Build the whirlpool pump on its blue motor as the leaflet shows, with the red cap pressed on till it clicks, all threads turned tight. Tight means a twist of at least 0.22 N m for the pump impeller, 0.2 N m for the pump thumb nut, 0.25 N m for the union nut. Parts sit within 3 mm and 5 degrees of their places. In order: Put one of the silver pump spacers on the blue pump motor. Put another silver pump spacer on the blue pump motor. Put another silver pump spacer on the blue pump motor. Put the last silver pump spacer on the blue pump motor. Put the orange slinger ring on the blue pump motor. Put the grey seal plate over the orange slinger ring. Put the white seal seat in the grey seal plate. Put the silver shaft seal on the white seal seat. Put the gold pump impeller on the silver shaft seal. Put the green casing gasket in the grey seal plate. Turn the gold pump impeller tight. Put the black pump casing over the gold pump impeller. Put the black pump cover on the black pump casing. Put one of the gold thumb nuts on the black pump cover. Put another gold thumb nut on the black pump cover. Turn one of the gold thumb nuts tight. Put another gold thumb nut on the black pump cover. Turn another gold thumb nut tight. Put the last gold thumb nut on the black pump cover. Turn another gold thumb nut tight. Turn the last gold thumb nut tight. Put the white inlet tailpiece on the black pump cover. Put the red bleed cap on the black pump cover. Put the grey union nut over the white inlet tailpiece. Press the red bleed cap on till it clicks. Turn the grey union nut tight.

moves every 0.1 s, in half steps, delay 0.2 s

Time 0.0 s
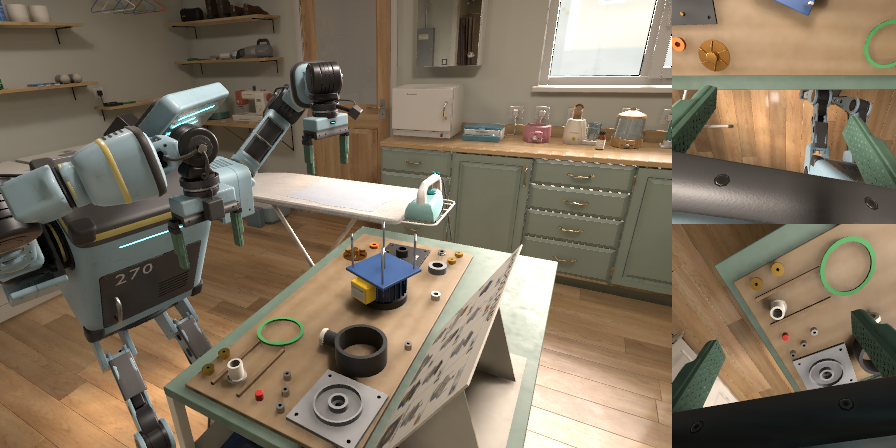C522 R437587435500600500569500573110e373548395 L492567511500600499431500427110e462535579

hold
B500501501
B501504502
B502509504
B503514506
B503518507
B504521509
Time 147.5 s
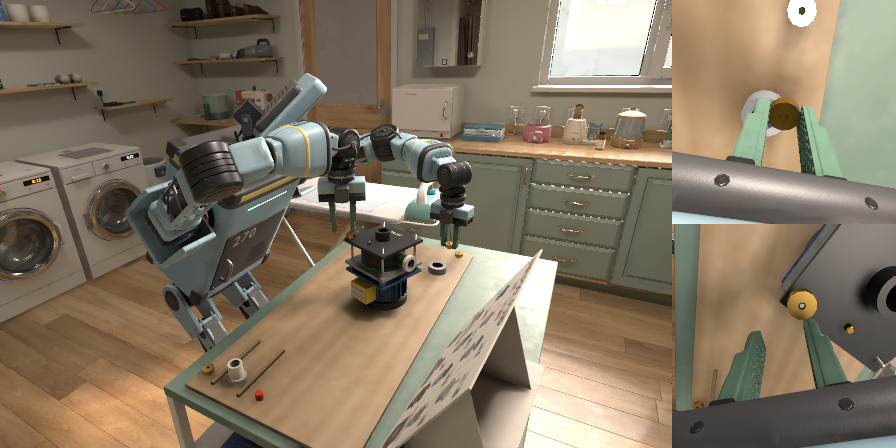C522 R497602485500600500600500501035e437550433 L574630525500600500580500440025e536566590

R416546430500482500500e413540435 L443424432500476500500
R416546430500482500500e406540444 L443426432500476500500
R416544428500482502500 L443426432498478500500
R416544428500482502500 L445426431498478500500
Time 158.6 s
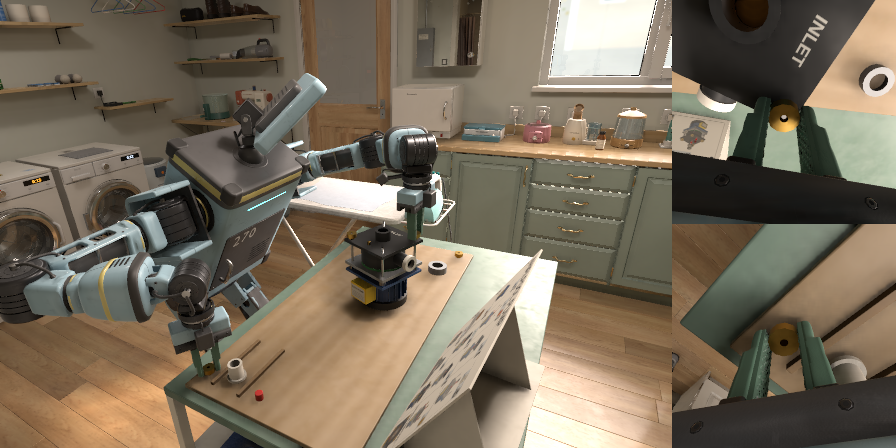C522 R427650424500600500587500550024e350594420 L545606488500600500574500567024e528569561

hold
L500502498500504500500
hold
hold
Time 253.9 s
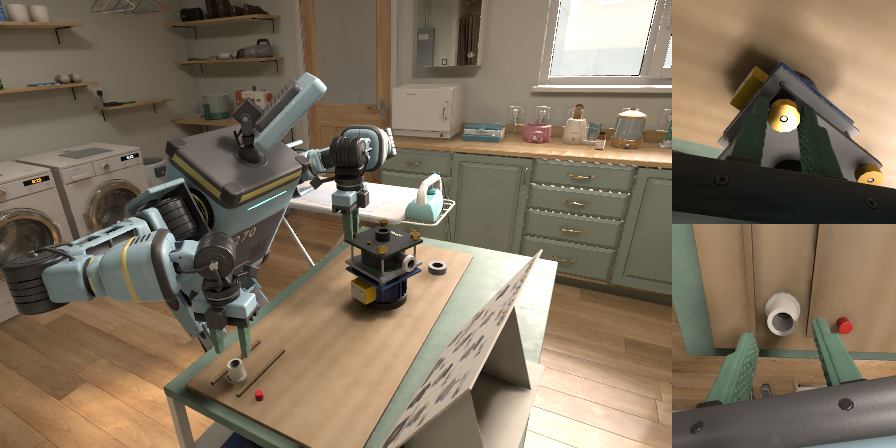C522 R443634419500600500597500475048e367585412 L505607493500600500557500582025e529567564

L498500498500520500500
hold
hold
L498500498500502500510
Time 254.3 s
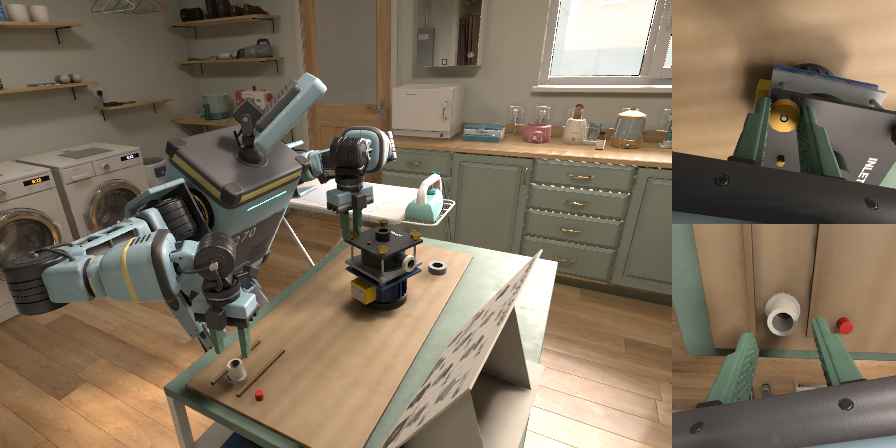C522 R443634419500600500597500475048e367585412 L506607493500600500581500559024e529568564

hold
hold
hold
L502498500500498500500
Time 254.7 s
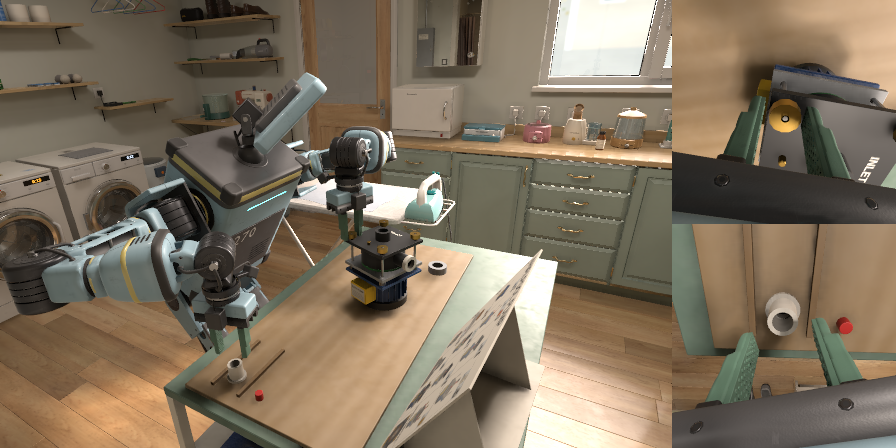C522 R443634419500600500597500474048e367585412 L505607493500600500581500559034e529568564

L502484500500488500500
L502468500500474500500
L506462499500446500500
L512466499500420500500e490470505
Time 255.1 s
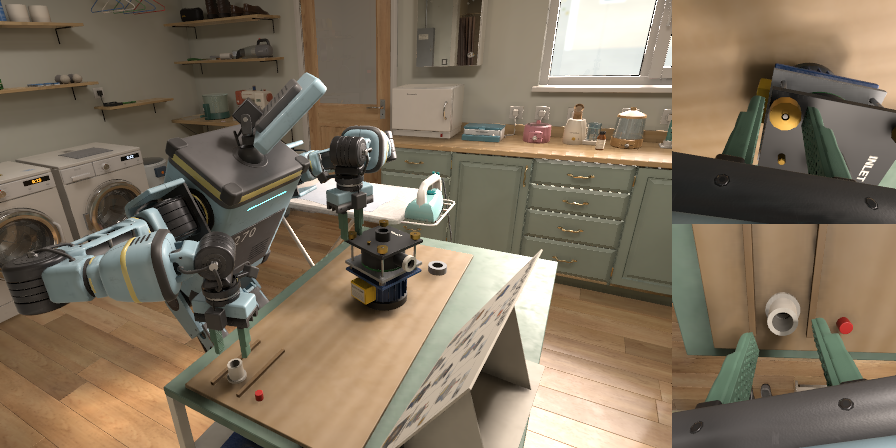C522 R443634419500600500597500475048e367585412 L506604493500600500577500564034e528566564

L524476497500408498500e491468509
L532484497500406498503e495480509
L536492496500406500500e497486508
L538498496500406500500e497486506
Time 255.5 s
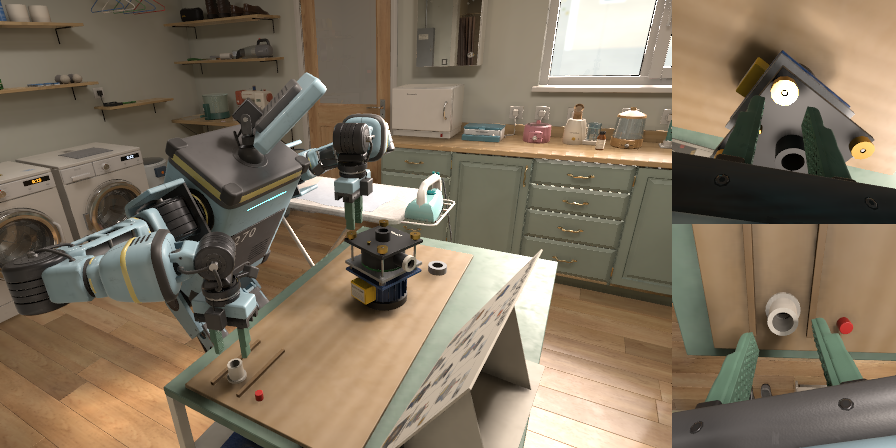C522 R443634419500600500597500475048e367585412 L509598492500600500527500596034e527560565

L538500496500406498500e497486506
L536500496500406498500
L536500496498406498500
L538500494498408498500e496492500
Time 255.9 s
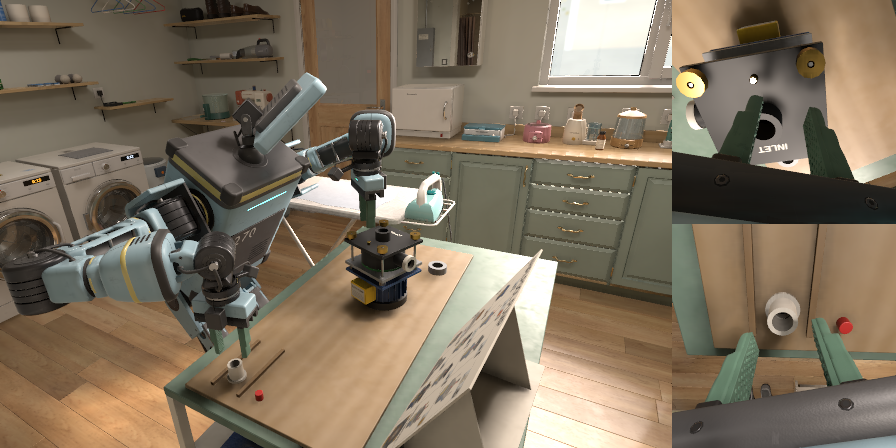C522 R443634419500600500597500475048e367585412 L517597491500600500457500590037e526557566

L538500496500408500500e494488499
L536500496500406500503e494490497
L536500494500406498500e494494497
L538500494500406498500e493496495
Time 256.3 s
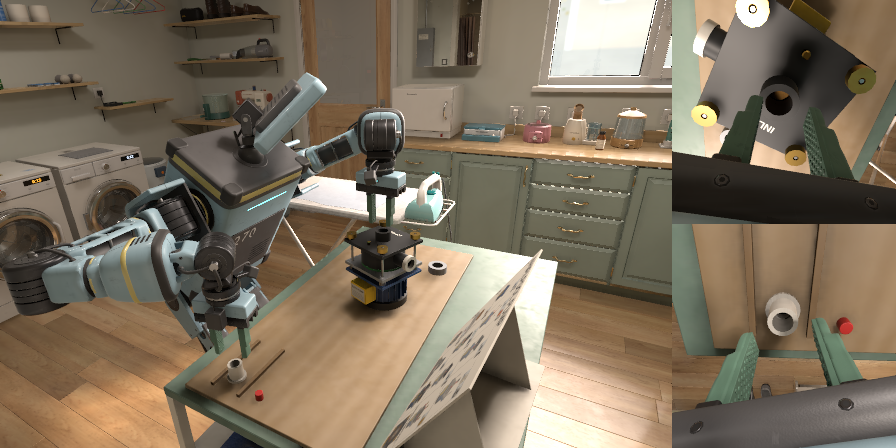C522 R443634419500600500597500474048e367585412 L526597491500600500408500540037e525555566

L538500496500406498500e493494493
L536500496500406500500e491492493
L536500496498408500500e493494491
L536500496500408498503e493500491
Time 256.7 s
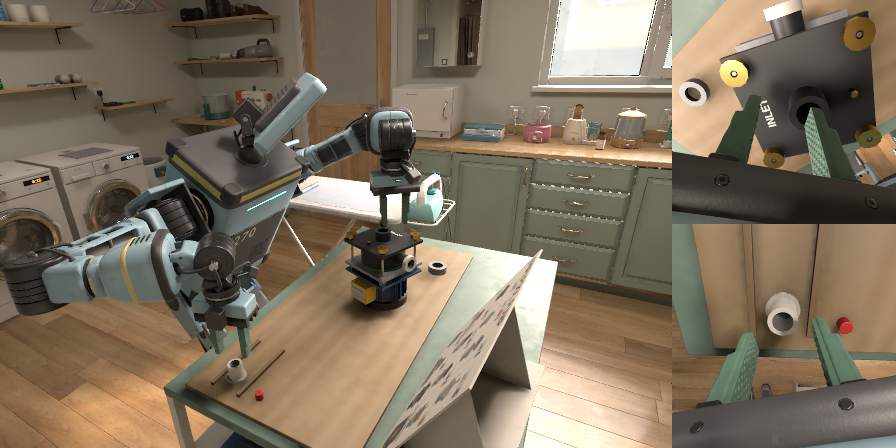C522 R443634419500600500597500475048e367585412 L534597490500600501405500469040e523554564

L536506496500406498500e493500489
L532514495500406498500e495504490
L524524497500408498500e499506494
L516532498500412498500e502506500
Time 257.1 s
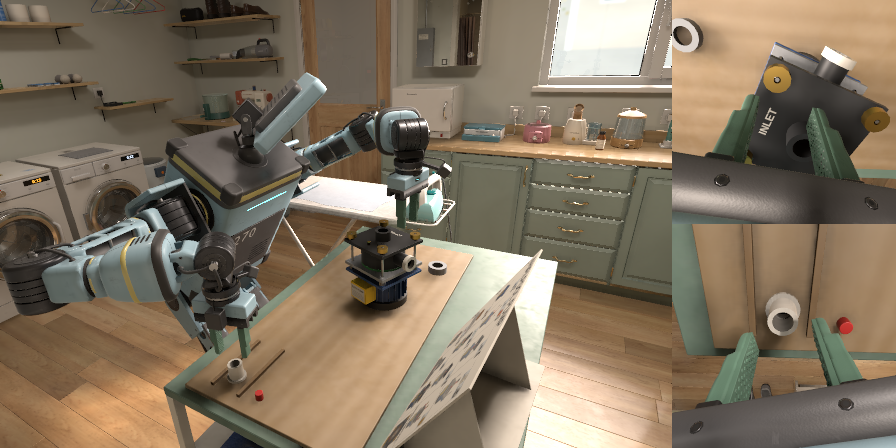C522 R443634419500600500597500475048e367585412 L542598489500600500449500414043e522554562

L508536499500440500500e504508504
L502534500498472500468
L500522500500490500500
hold
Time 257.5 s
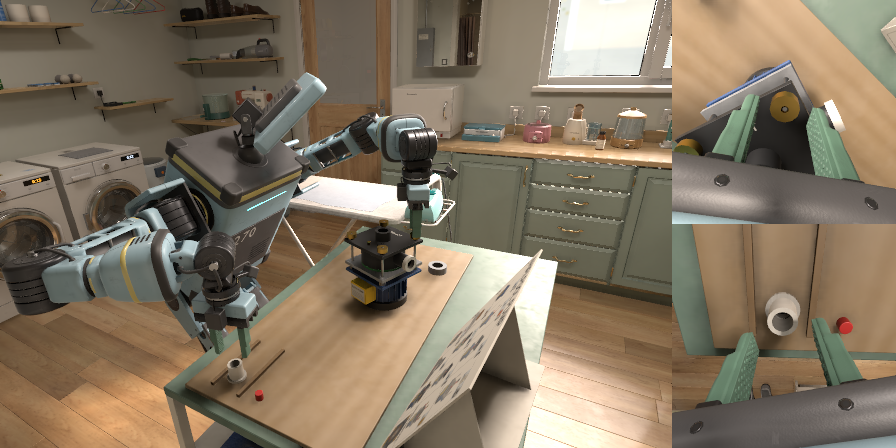C522 R443634419500600500597500475048e367585412 L545605488500600500500500400043e523556562

L498500500500500500500
hold
L498500502500502500500
hold
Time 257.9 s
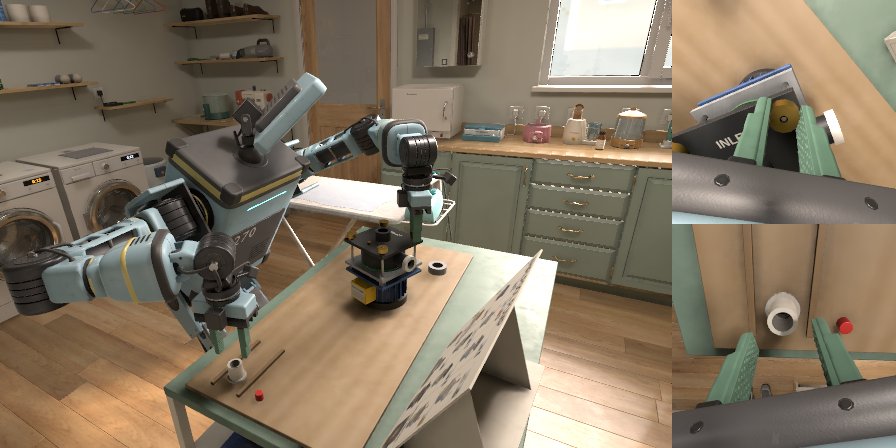C522 R443635419500600500597500474048e367585412 L545607488500600500503500400023e523556562

hold
L498500500500546500500
L498500500500580500500
L498500502500560500500
L500500502502524500500
hold
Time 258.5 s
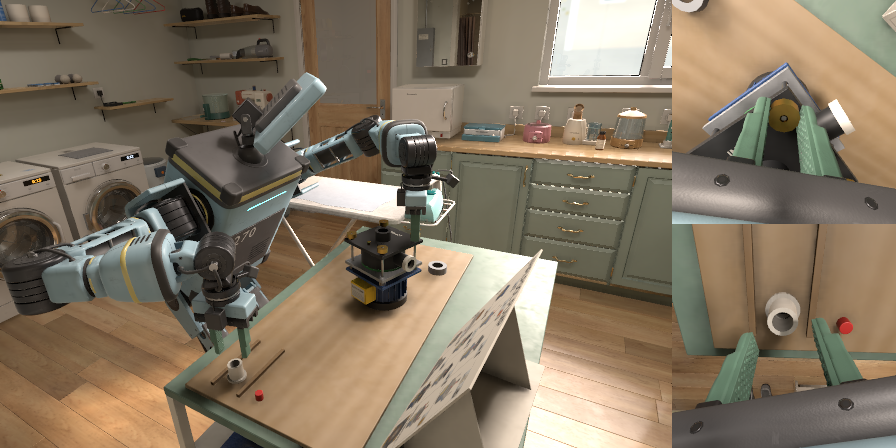C522 R443634419500600500597500475048e367585412 L545607488500600500469500405025e524558563

hold
R500516502
R500532504
R498538502
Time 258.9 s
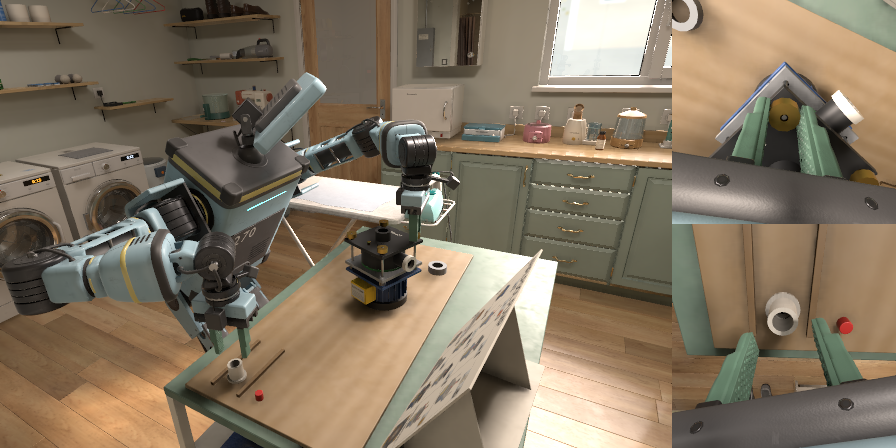C522 R443635419500600500597499475048e367586412 L545607488500600500464500407025e524558562

R500536500
R500530500
R500524502
R500514502 L500500500500500500500
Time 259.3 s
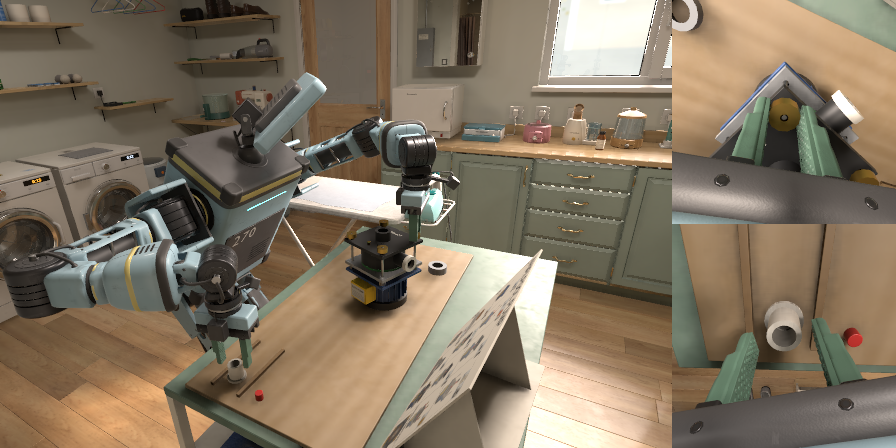C522 R443643419500600500597500475048e367587412 L545607488500600500464500407025e524558562

hold
hold
R500500500502500500469
hold
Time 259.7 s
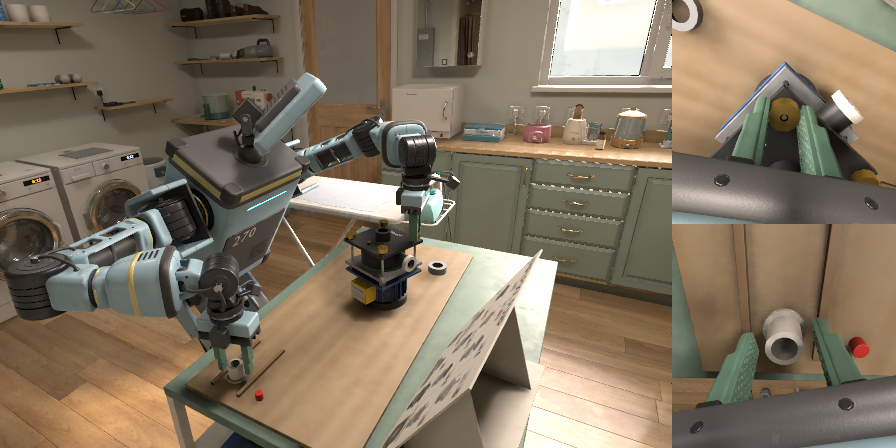C522 R443645420500600500597500475048e367588412 L545607488500600500464500407025e524558562

hold
hold
hold
hold
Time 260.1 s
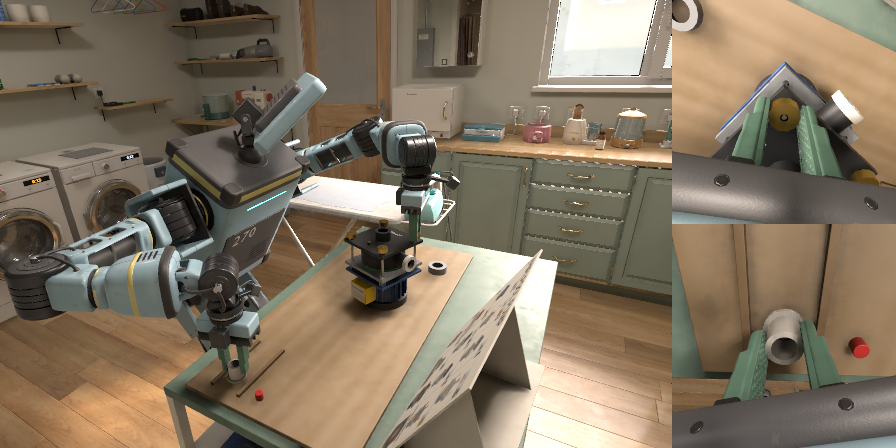C522 R443646420500600500597500474029e367588412 L545607488500600500464500407025e524558562

L500500500500500500510
L500500500500500500509
hold
hold
R500486500 L500488502500502500500
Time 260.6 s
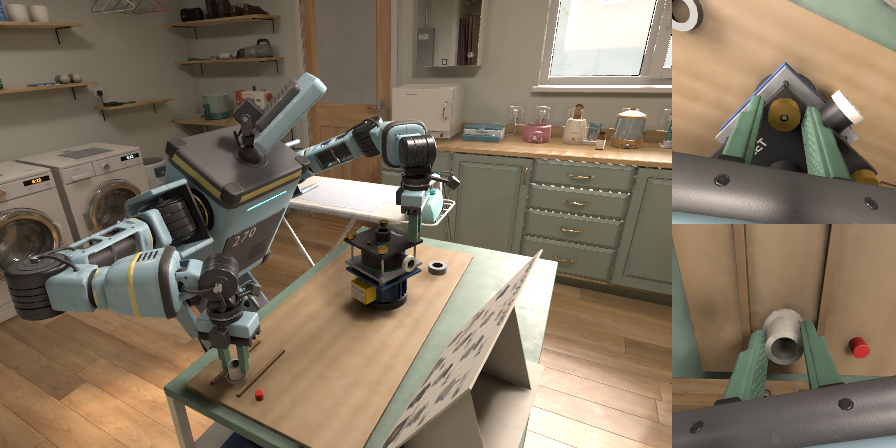C522 R443646420500600500597500474029e367588412 L545607488500600500464500407034e524558562

R500464500 L502464502500506500500e488482497
R509448507498498500500 L509448513500510500505e488474503
R524438520498494502500 L521450530500516500500
R546438539500492502500 L533478549500522502507
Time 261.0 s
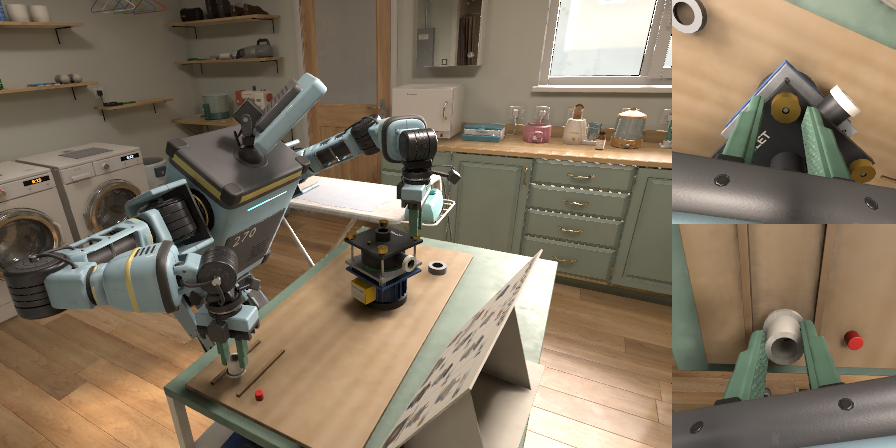C522 R444639420501600500597499475029e367586412 L545600489500600500460500408039e523555562

R568446557500490500500e581448487 L543522560500526502500
R582452568500488500500e598440492 L545560564500530500506
R584452570500490500500 L545586564500532500500
R584452570502490500500 L543600562502534500507
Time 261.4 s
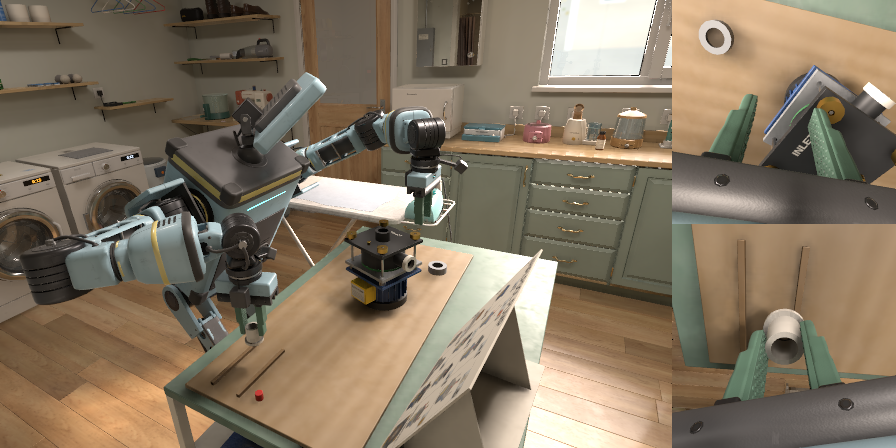C522 R457626432500600499598500483029e384576410 L554603502500600500443500418052e529557574

R584452570502488500500 L541602560500536500500e534548557
R584452570500488498500 L540600558500536500507e526542554
R584452572500490498500 L538596556500534500500e521542546
R584452572502490500500 L531582547500528502506
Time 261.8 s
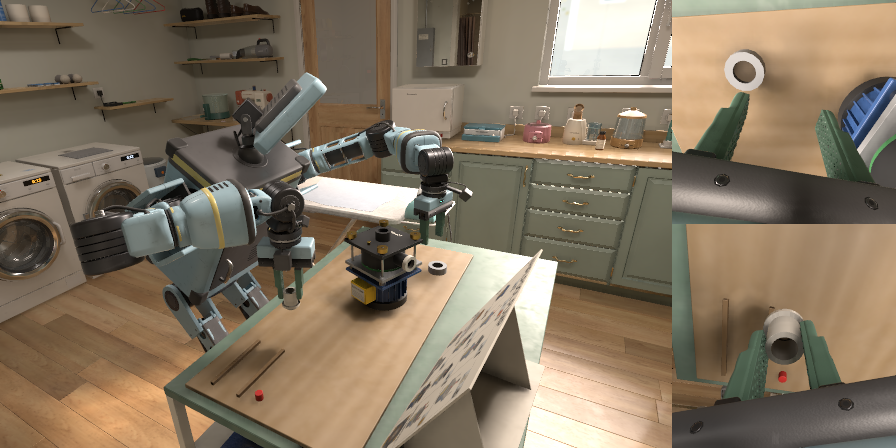C522 R476615447500600500600500491029e408565413 L563625515500600500423500436066e536567587

R584452570502488500500e594460548 L524560536500520502500
R582452570500488498500e588460557 L514532521500512500500
R582452570500490498500e587470561 L505512508
R582452570500490500500e586474569
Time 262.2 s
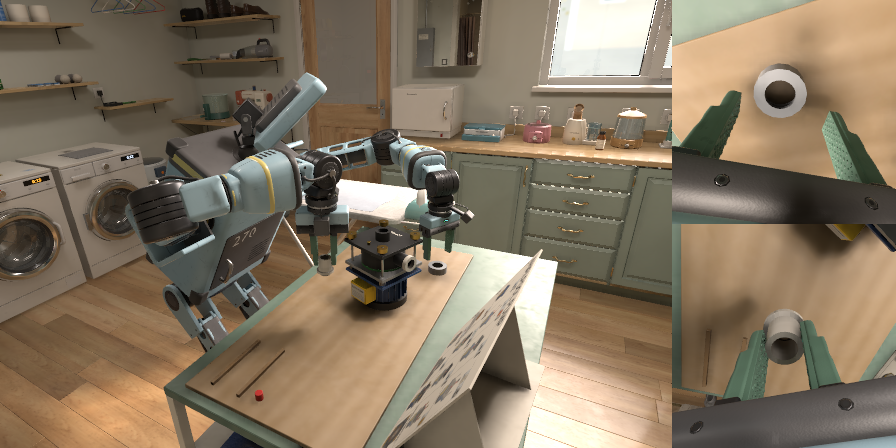C522 R494604463500600500600500499029e429556424 L568639523500600500414500449072e539574594

R584452570500490500500e580476576
R582454568500488498500e577480582 L500500500
R579454566500488498500
R569464559500492498500
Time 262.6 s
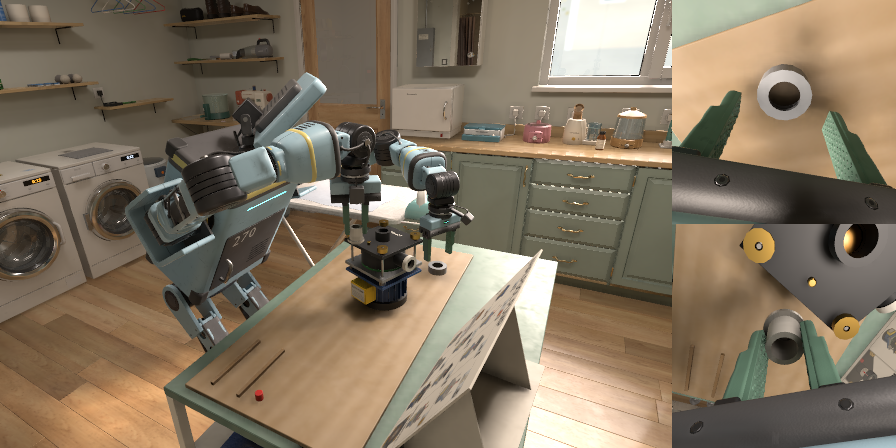C522 R513594479499600500600501508029e447551441 L568639523500600500414500449072e539574593

R553484547500494498500
R535506528500494500500
R519526512500496500500
R506528503
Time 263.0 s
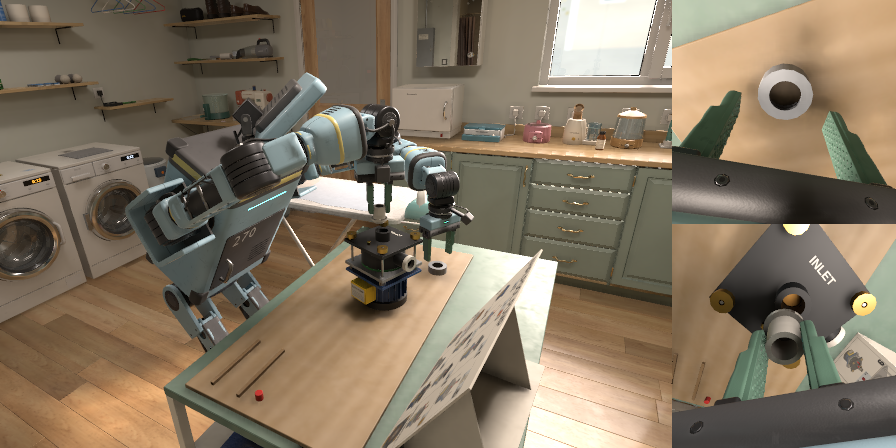C522 R524590490499600500599501514029e458551456 L568639523500600500414500449072e539574594

R500514500
hold
R500500500
hold
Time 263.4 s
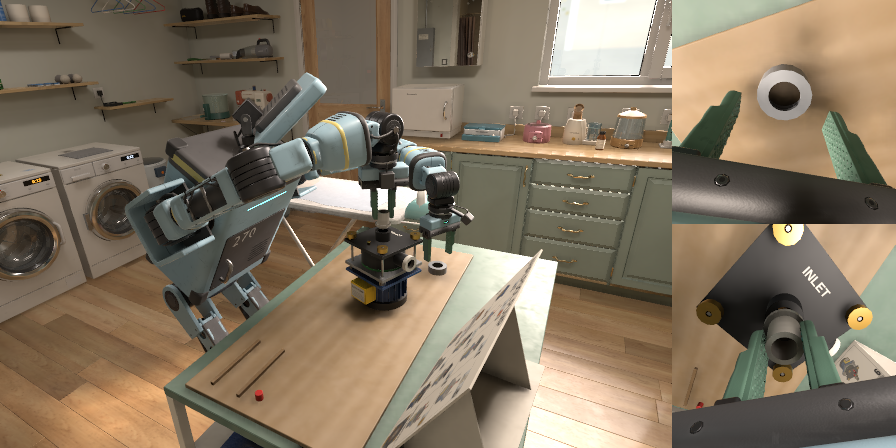C522 R525593490500600500599500514029e458553455 L568639523500600500414500449072e539574594

R500504500
R500510502
R500514504
R500512502
R500512500
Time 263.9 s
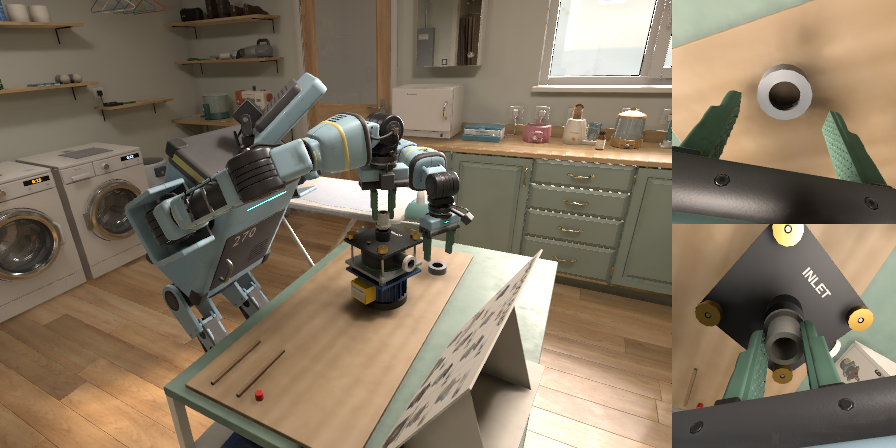C522 R525595490500600500599500514029e459554455 L568639523500600500414500449072e539574594

R500512500e498498498
R500510500
hold
hold
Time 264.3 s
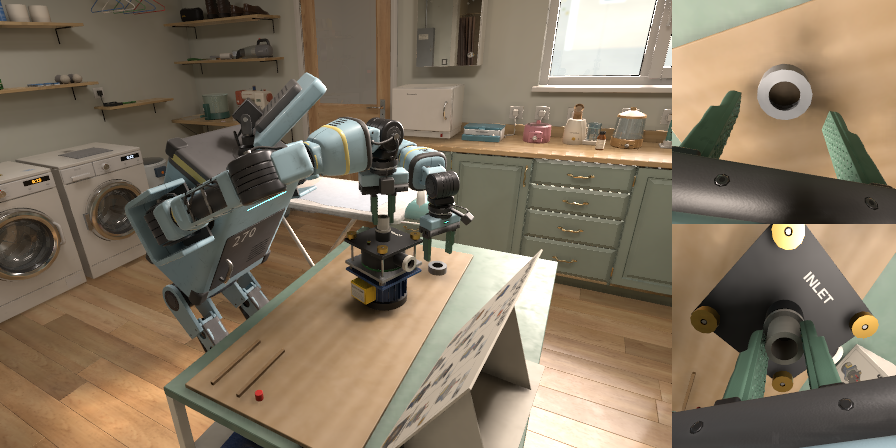C522 R525597491500600500599500514029e459554455 L568639523500600500414500449072e539574594

R500502500502500500511
hold
hold
hold
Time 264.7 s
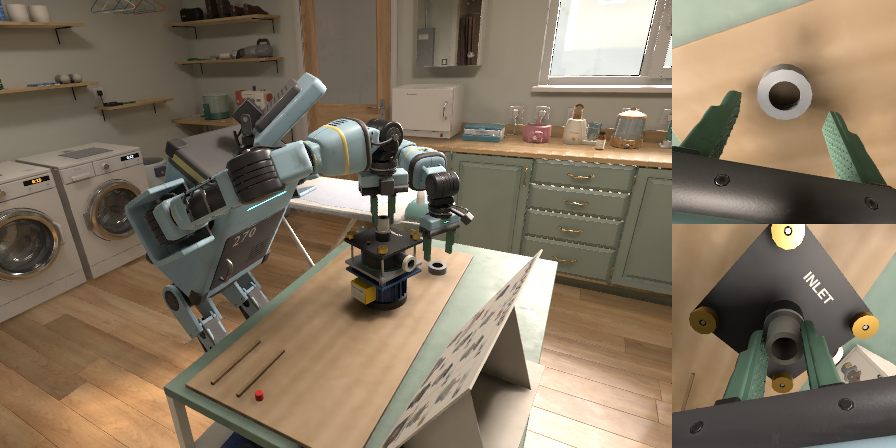C522 R525598491500600501599500514038e458554454 L568639523500600500414500449072e539574594

R500488500
R500466500
R496456496500502500500
R489460487498508500500
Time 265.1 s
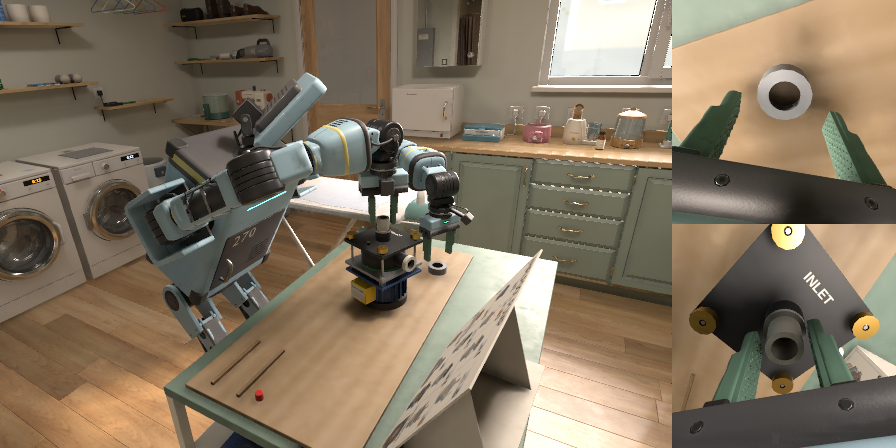C522 R525596491500600501599500514040e458553455 L568639523500600500414500449072e539574594

R477480470498512500500
R463510452500516500500
R449536435500520500500e448506425
R438548422500522500500e435508416
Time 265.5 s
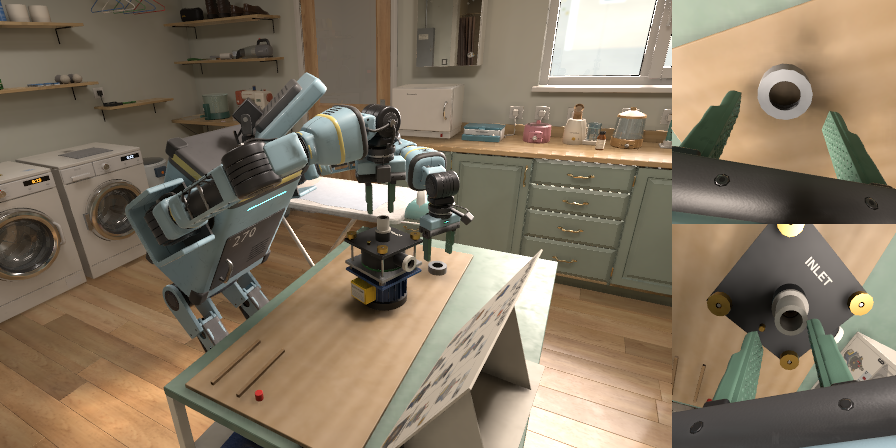C522 R522590486500600500600500507040e453551449 L568639523500600500414500449072e539574594

R433550419500524500497e429516417
R433552419500526500500e428520425
R433554421500526502500e424524432
R433552419500526502500e425526439
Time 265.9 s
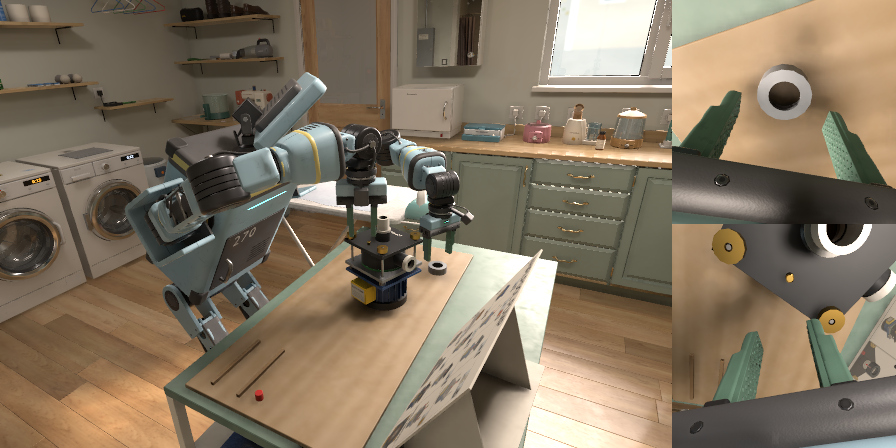C522 R508600469501600500599499490037e438554431 L568639523500600500414500449072e539574594

R431552419500526502500e422530444
R433552419500524500500e418532450
R433552419500524500500e417534456
R433552419500526502500e418536462
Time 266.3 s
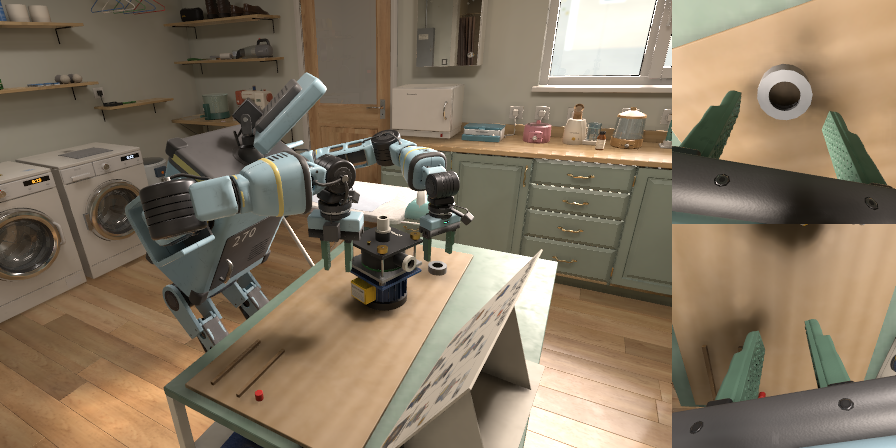C522 R493612451500600500595500470037e421561418 L568639523500600500414500449072e539574594

R433550421500526500500e418536470
R433552419498524500500e419538476
R433552419498524502497e422538482
R433552419500526500500
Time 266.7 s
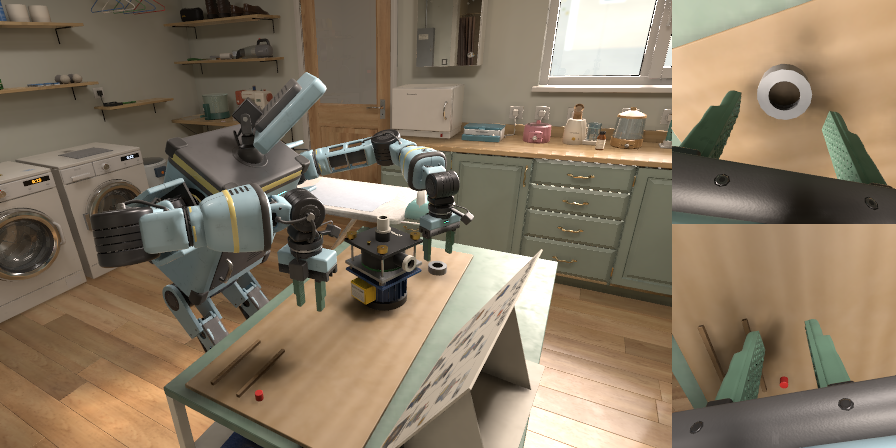C522 R479624433501600500588500452037e402569411 L568639523500600500414500449072e539574594

R436550422500524500500
R438548426500522500500
R449540437498520500500
R463530456498514502500
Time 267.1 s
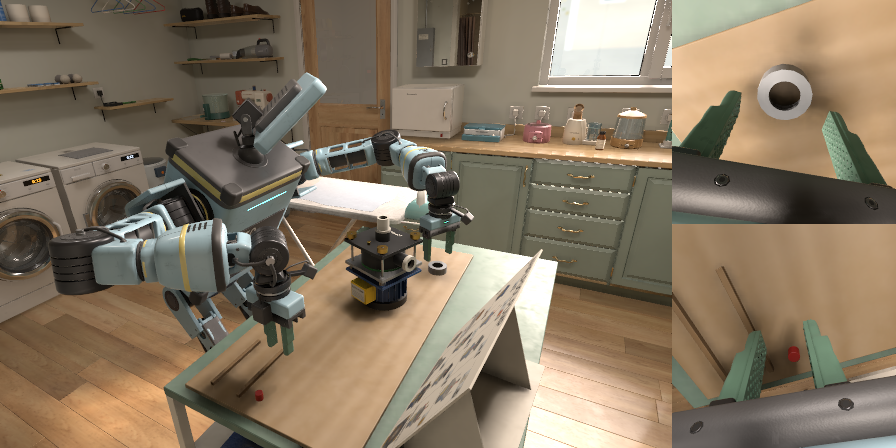C522 R464635415500600500577500437034e386578409 L568639523500600500414500449072e539574594

R479516474500508502500
R493506489500504500500
hold
hold
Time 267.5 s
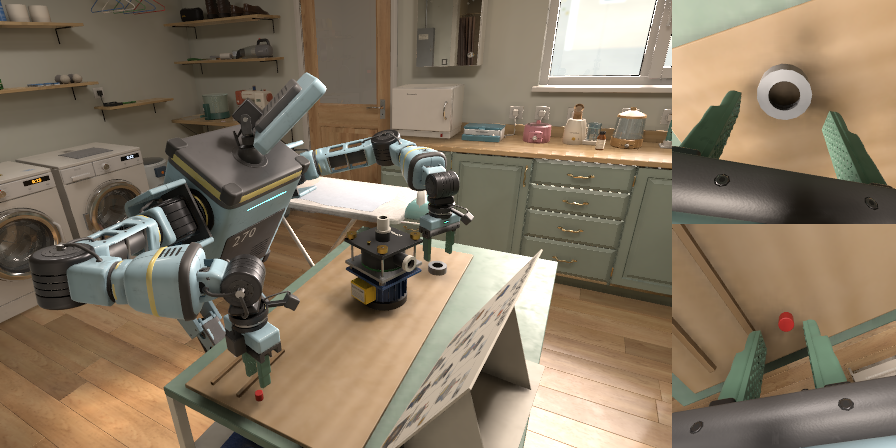C522 R457641406500600500571501430034e381581409 L568639523500600500414500449072e539574594

R500520500
R498540500
R498544500e502502500
R500534498500500500473e506498499
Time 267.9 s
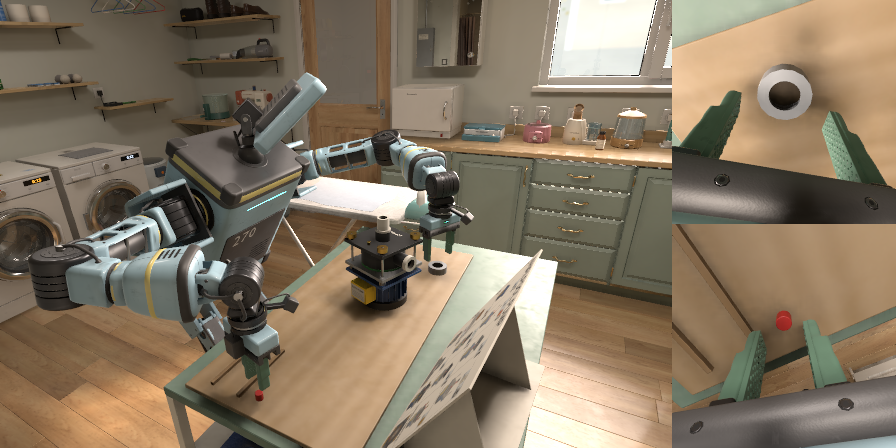C522 R457644406500600500571500429034e381583409 L568639523500600500414500449072e539574594

R500518500e502500500
Re502502500
R500500500
R500496500
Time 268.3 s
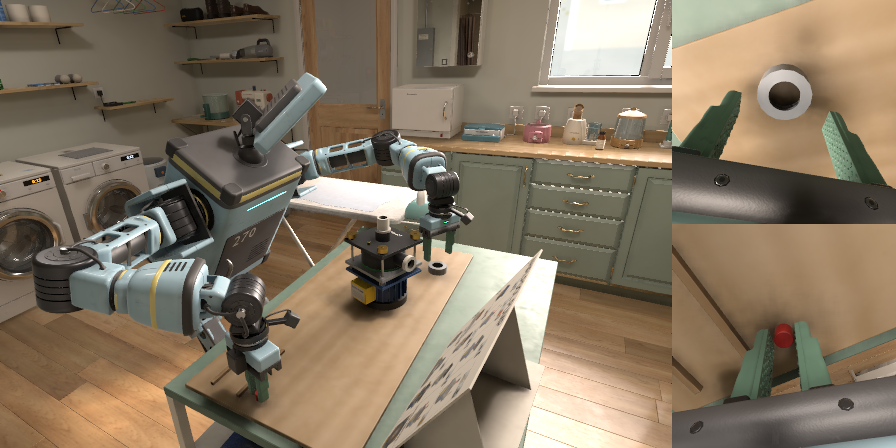C522 R457650406500600500571500429015e381582409 L568639523500600500414500449072e539574594

R500476500
R502454504500498500500
R514440519500494500500
R530436537500492500500
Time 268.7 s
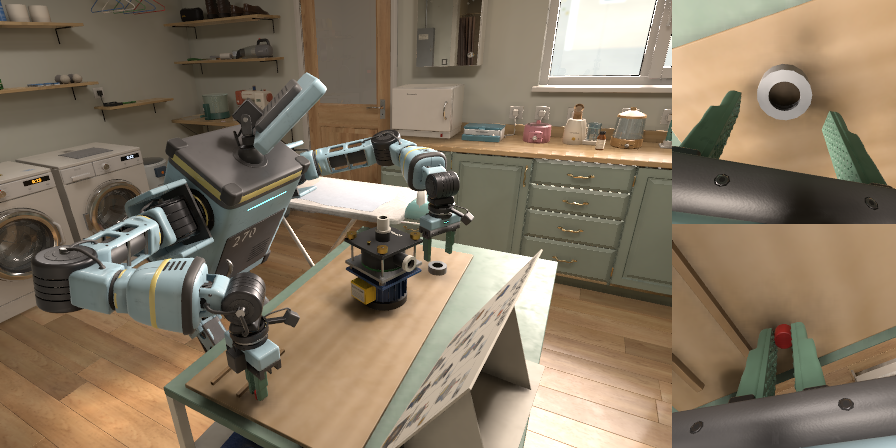C522 R457646406500600500571500430014e381582409 L568639523500600500414500449072e539574594

R548440559500490500500
R561446578500488500500
R567448585500488500500e575454506
R567448585500488500500e582450514
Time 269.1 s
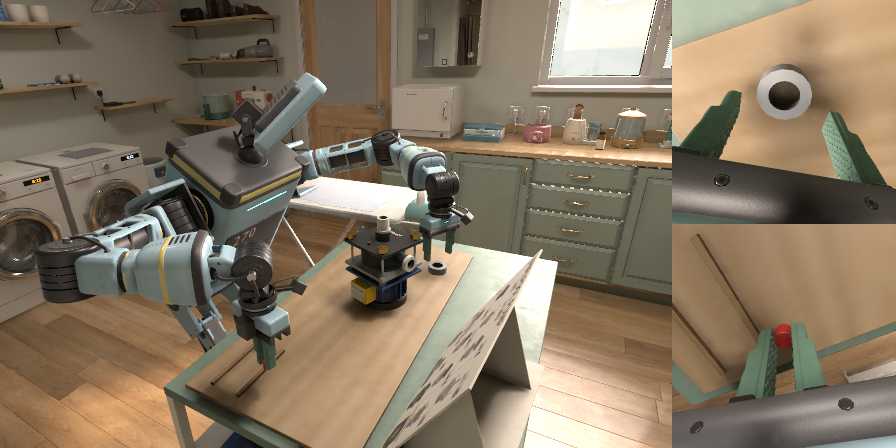C522 R465633416500600500576500435014e390575409 L568639523500600500414500449072e539574594

R567448585500488500500e584452519
R567450585502488500500
R567448585502488500500
R568450587500488500500
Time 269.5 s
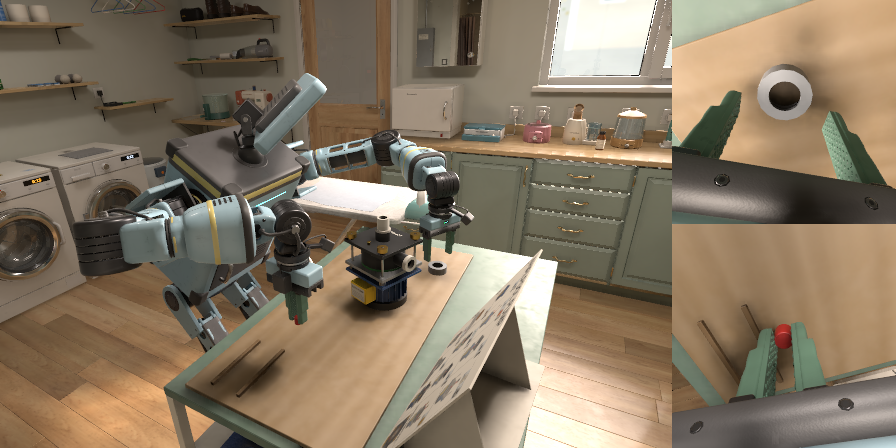C522 R480621436500600499581500442014e409565413 L568639523500600500414500449072e539574594

R568448587500488500500e583460546
R567450585500488500500e580460552
R567448585500488500500e579466558
R567448585502488498500e577472562
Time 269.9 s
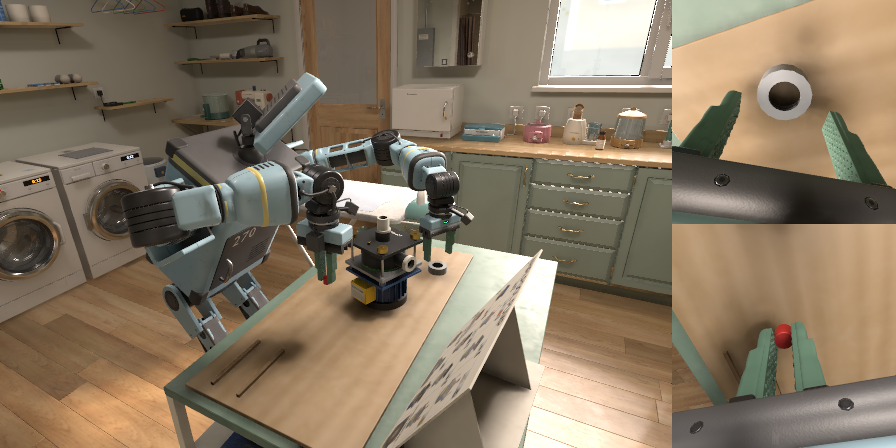C522 R494610455499600500586500450014e428556424 L568639523500600500414500449072e539574593

R567450581502488498500e571474567
R562454578500488500500
R549472565500490500500
R537492546500494498500
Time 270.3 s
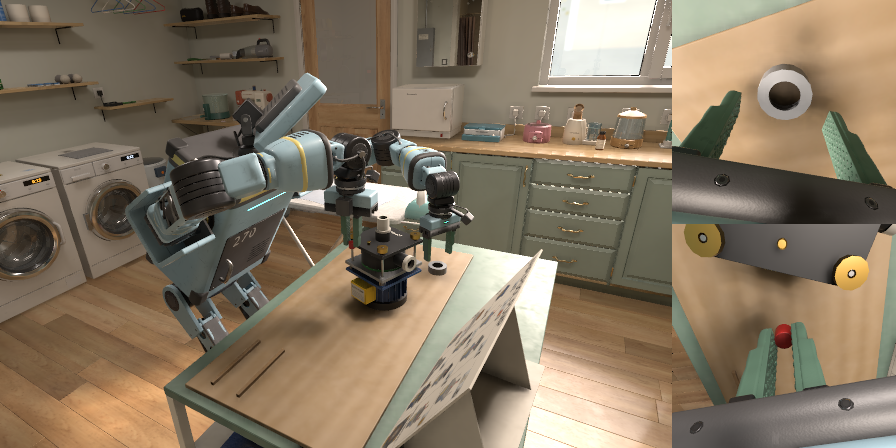C522 R509598474500600500591500458014e444550439 L568639523500600500414500449072e539574593

R521516524500496498500
R509530511500496500500
R502522504
R500508500
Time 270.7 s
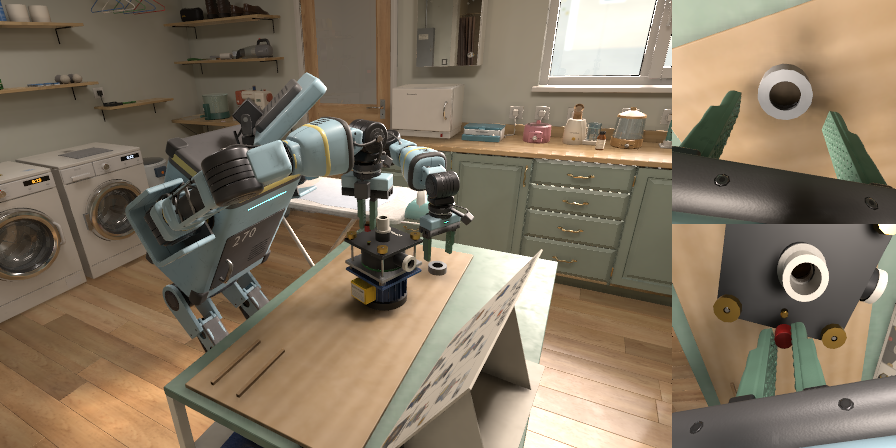C522 R516598483500600500593500462014e450552444 L568639523500600500414500449072e539574594

hold
hold
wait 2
R500508500 L500522500
R500516500498500500500 L500544498500502498500
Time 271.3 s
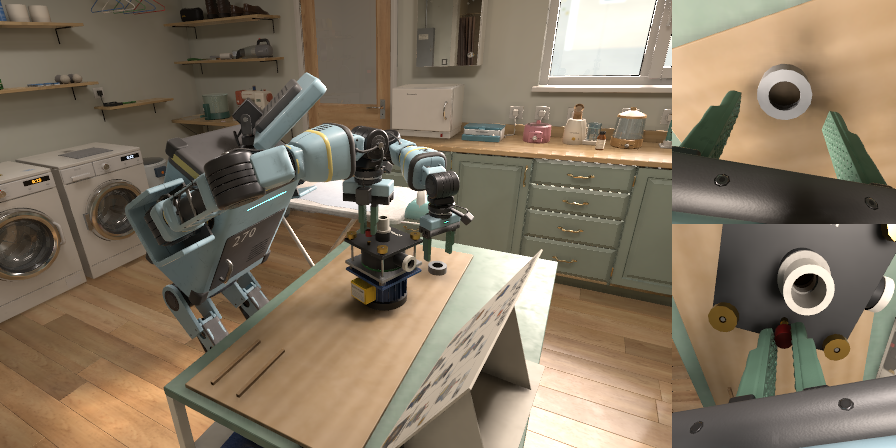C522 R516600483500600500593500463014e450552444 L568639523500600500414500449072e539574594

R502520498 L502548498
R502518500498500500500 L502538500500500500473
R500518500 L500522500
R498516500e498500498
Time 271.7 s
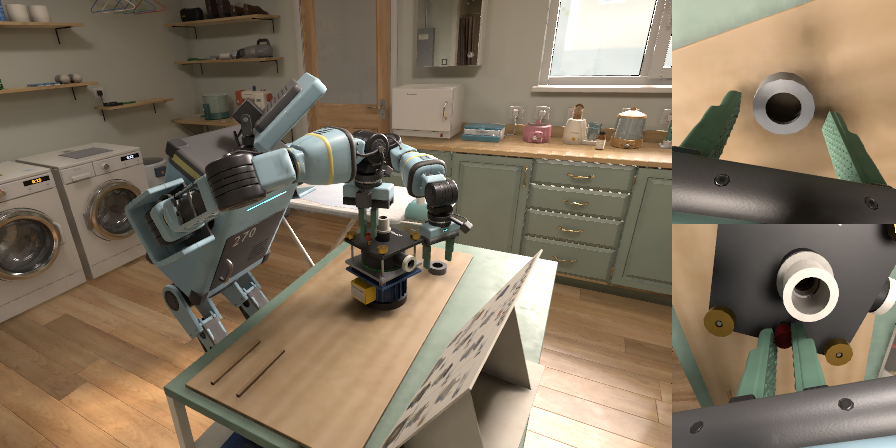C522 R516603483500600499593500463014e451554444 L568647523500600500413500450072e540579593

R500514500
R500504500
hold
hold
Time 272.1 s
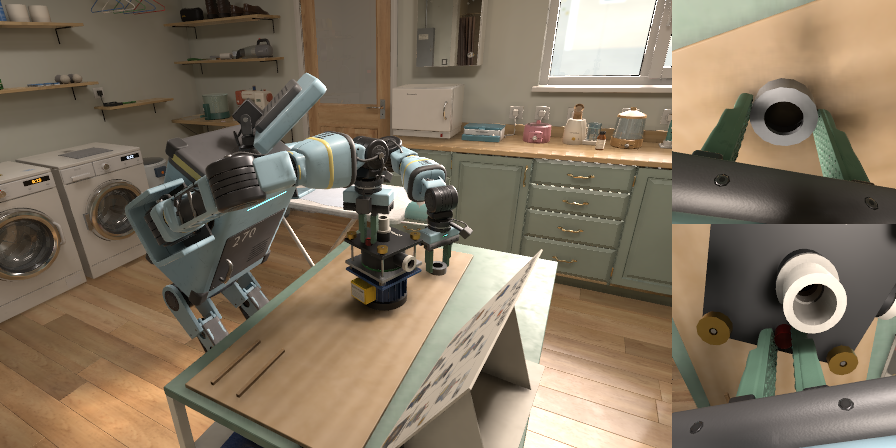C522 R516606483500600498593500463014e451554444 L568649523500600500413500450053e540579593

hold
hold
R500502500500500500511
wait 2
R500500500
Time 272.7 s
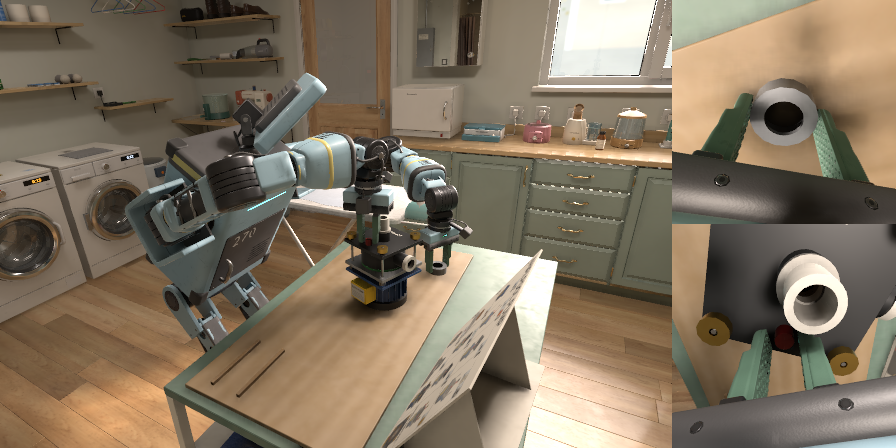C522 R516606483500600498593500463025e451554444 L568649523500600500414500450053e540579593

R500494500502500500500
R500482500
R500480498502500500482
R500490500502500500500
hold
